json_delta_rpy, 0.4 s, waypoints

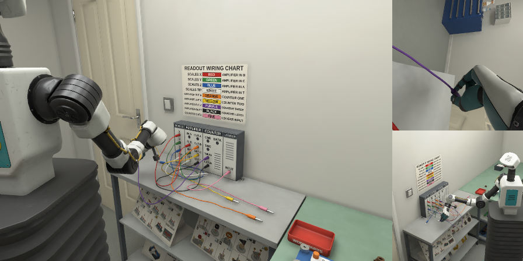R 604 -71 99, 61 29 -73, -41 91 2, 2, tips 15 34 124, 16 58 126, 7 45 63, -10 41 57, -22 41 52. Base. Camera -531 -563 595, 95 14 -28, 14 -99 -2

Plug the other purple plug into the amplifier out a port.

{"arm": {"position": {"x": 20.4, "y": -76.3, "z": 89.2}, "rotation": {"roll": -0.3, "pitch": 0.1, "yaw": -9.1}, "grip": 0.00, "thumb": {"thumb_x": 1.6, "thumb_y": 14.4, "thumb_z": -4.7}, "index": {"index_x": 2.7, "index_y": -14.6, "index_z": -5.7}, "middle": {"middle_x": 0.0, "middle_y": 0.4, "middle_z": -0.1}, "ring": {"ring_x": 0.1, "ring_y": 0.9, "ring_z": -0.9}, "little": {"little_x": 0.4, "little_y": 0.0, "little_z": -0.2}}, "base": {"forward": 0.0, "left": 0.1, "turn_left": 0.0}}
